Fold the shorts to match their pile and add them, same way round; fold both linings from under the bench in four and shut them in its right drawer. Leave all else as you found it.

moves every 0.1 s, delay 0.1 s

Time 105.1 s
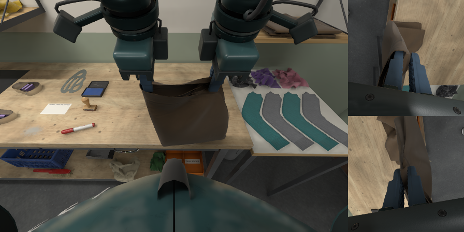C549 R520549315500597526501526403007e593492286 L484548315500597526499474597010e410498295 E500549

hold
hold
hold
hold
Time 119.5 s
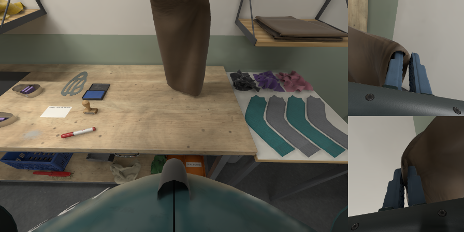C548 R520514398497550587498587450007e574497298 L482513397497550587503413550011e427500301 E500549

B484501500
hold
hold
hold
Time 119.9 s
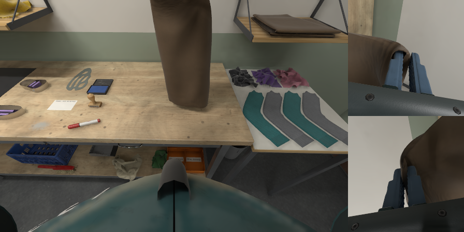C548 R520514398497550587498587450007e575496300 L482513397497550587503413550011e427500303 E500549

hold
R499497497
hold
hold
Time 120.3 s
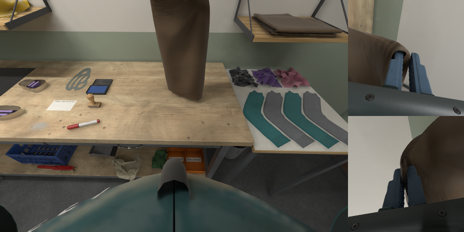C548 R519514398497550587498586450007e574496299 L482513397497550587503413550011e427500303 E500549

hold
hold
hold
hold
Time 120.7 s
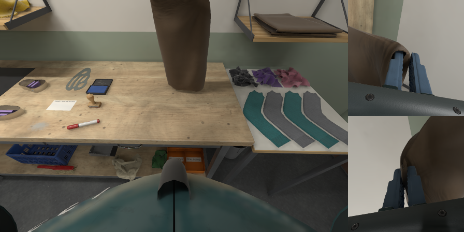C548 R519514398497550587498586450007e574496299 L482513397497550587503413550011e427500303 E500549

R500500500
hold
hold
hold
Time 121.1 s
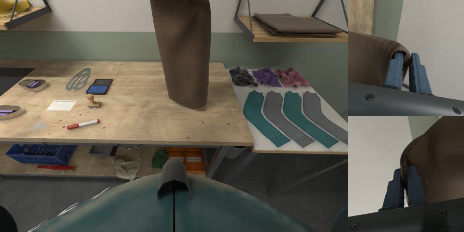C548 R519514398497550586498586450007e574496299 L482513397497550587503413550011e427500303 E500549

hold
hold
hold
hold
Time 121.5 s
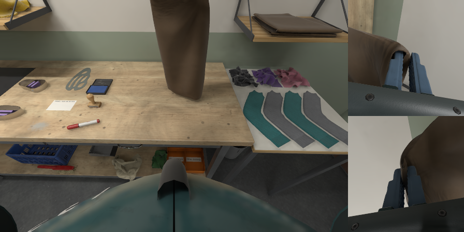C548 R519514398497550586498586450007e574496299 L482513397497550587503413550011e427500303 E500549

hold
hold
hold
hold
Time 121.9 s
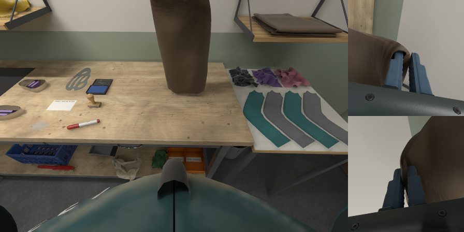C548 R519514398497550586498586450007e574496299 L482513397497550587503413550011e427500303 E500549

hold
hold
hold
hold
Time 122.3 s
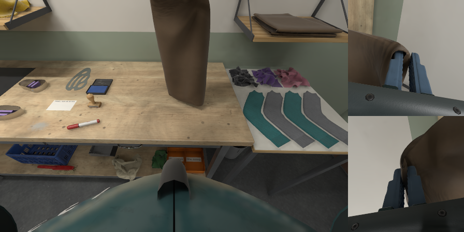C548 R519514398497550586498586450007e574497299 L482513397497550587503413550011e427500303 E500549

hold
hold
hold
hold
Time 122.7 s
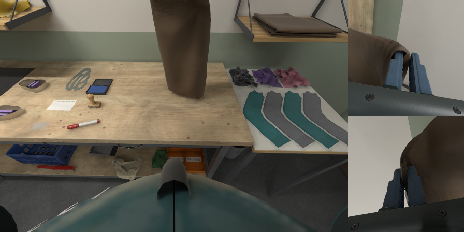C548 R519514398497550586498586450007e574496299 L482513397497550587503413550011e427500303 E500549

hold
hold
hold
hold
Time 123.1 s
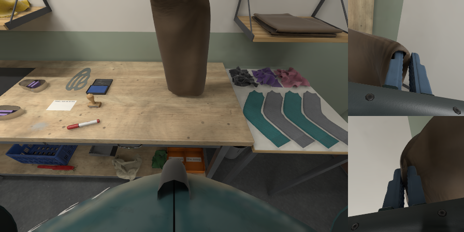C548 R519514398497550586498586450007e574496299 L482513397497550587503413550011e427500303 E500549

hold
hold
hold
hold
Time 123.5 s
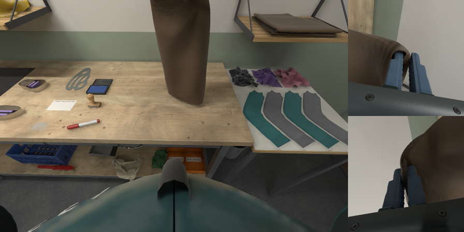C548 R519514398497550586498586450007e574496299 L482513397497550587503413550011e427500303 E500549

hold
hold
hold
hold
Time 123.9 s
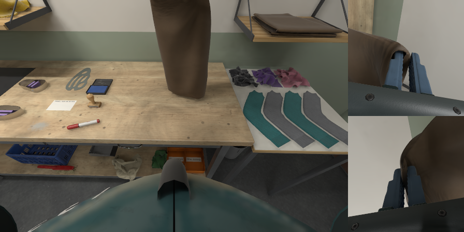C548 R519514398497550586498586450007e574496299 L482513397497550587503413550011e427500303 E500549

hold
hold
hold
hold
